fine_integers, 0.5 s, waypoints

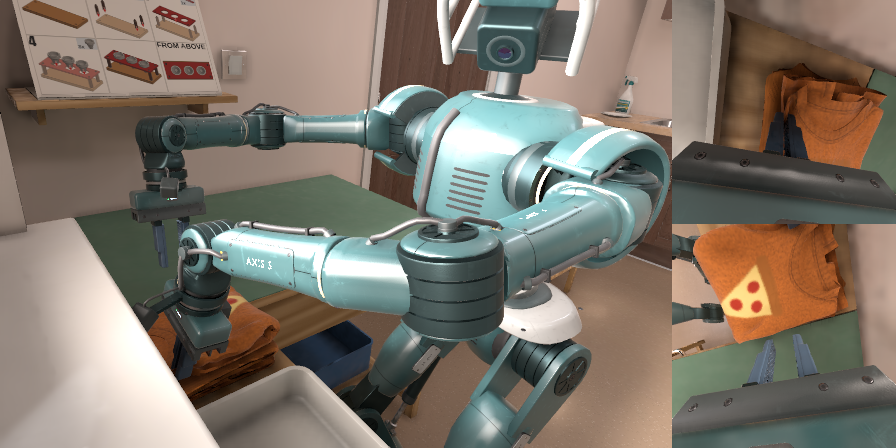R 540 -171 145, 0 20 -98, 98 21 4, 26. L 554 20 67, 22 -15 -96, 26 -94 21, 4. Base. Camera 585 549 516, -40 -83 -39, -91 41 7
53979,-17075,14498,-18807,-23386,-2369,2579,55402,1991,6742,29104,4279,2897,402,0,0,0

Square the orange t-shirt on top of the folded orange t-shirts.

56546,-15945,14197,-24438,-17142,-2164,2579,55406,2006,6740,29103,4284,2892,0,8,2,1
